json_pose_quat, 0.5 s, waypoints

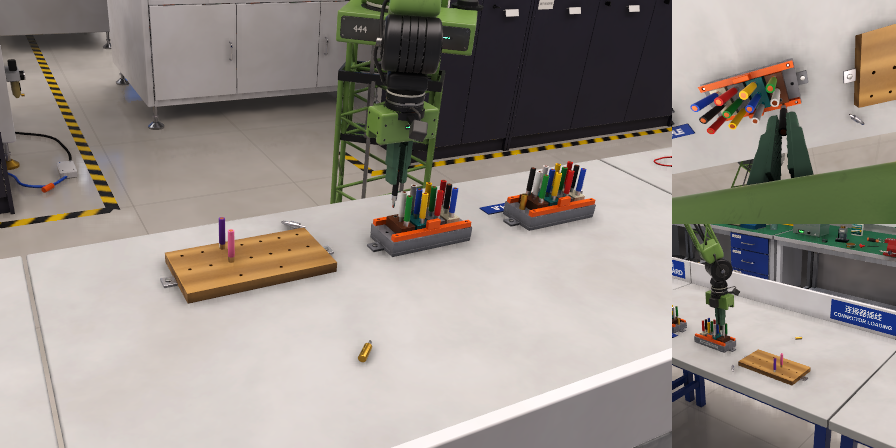R 861 123 109, 0 0 -100, 63 -78 0, 9. Base. Camera 1939 210 583, -87 -15 -46, -20 98 6
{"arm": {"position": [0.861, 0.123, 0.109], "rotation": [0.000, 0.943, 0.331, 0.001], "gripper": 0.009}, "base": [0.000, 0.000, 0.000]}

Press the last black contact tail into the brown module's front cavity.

{"arm": {"position": [0.859, 0.128, 0.095], "rotation": [-0.001, 0.943, 0.332, 0.001], "gripper": 0.000}}
